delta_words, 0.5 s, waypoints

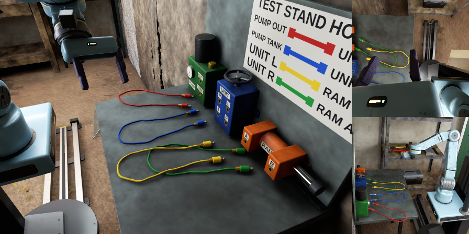R -182 233 425, 29 72 -63, -84 -13 -53, 72. Base. Camera 551, -1 60 80, 100 2 0

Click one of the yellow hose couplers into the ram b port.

R right 117 down 123 away 24 tipaway 17 ccw 30 tipleft 2 B500500500
